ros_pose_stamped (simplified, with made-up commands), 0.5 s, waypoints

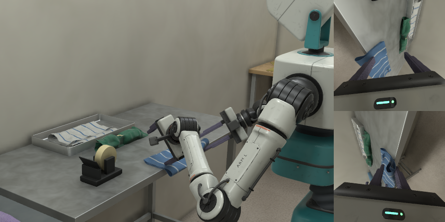R 480 -107 848, 69 50 -53, -61 0 -79, 39. L 527 89 885, 68 -51 -53, 61 0 79, 109. Base. Camera -306 1331 1446, 52 -80 -28, -83 -55 3
right_pose: {position: {x: 0.4798, y: -0.1073, z: 0.8478}, orientation: {x: -0.692, y: 0.534, z: -0.136, w: 0.466}}
right_gripper: {position: 0.0387}
left_pose: {position: {x: 0.5267, y: 0.0887, z: 0.8851}, orientation: {x: 0.696, y: 0.531, z: 0.134, w: 0.465}}
left_gripper: {position: 0.1094}
base: {forward: 0.0000, left: 0.0000, turn_left: 0.000}

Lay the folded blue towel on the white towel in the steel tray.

right_pose: {position: {x: 0.4732, y: -0.1073, z: 0.8386}, orientation: {x: -0.694, y: 0.535, z: -0.134, w: 0.463}}
right_gripper: {position: 0.0203}
left_pose: {position: {x: 0.5273, y: 0.0888, z: 0.8843}, orientation: {x: 0.697, y: 0.531, z: 0.133, w: 0.464}}
left_gripper: {position: 0.1099}
base: {forward: 0.0003, left: 0.0000, turn_left: 0.000}
